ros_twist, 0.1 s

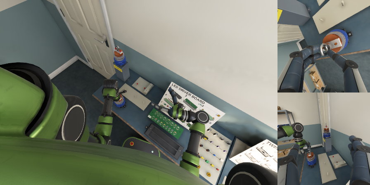R 417 -12 398, 53 85 0, 85 -53 0, 126, tips 0 -75 146, 12 74 147, -12 74 147. L 419 332 189, 38 30 -87, -68 -55 -49, 16, tips 0 17 146, 12 -17 147, -12 -15 146. Camera 92 21 1025, 43 15 -89, 33 -94 0

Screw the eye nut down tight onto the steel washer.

right_twist: {linear: {x: 0.000, y: 0.000, z: 0.000}, angular: {x: 0.00, y: 0.00, z: 0.00}}
right_gripper: {position: 0.126}
right_thumb: {thumb_x: 0.000, thumb_y: 0.000, thumb_z: 0.000}
right_index: {index_x: 0.000, index_y: 0.000, index_z: 0.000}
right_middle: {middle_x: 0.000, middle_y: 0.000, middle_z: 0.000}
left_twist: {linear: {x: 0.017, y: 0.009, z: -0.009}, angular: {x: 0.00, y: 0.08, z: -1.79}}
left_gripper: {position: 0.012}
left_thumb: {thumb_x: 0.000, thumb_y: 0.000, thumb_z: 0.000}
left_index: {index_x: 0.000, index_y: 0.000, index_z: 0.000}
left_middle: {middle_x: 0.000, middle_y: 0.000, middle_z: 0.000}
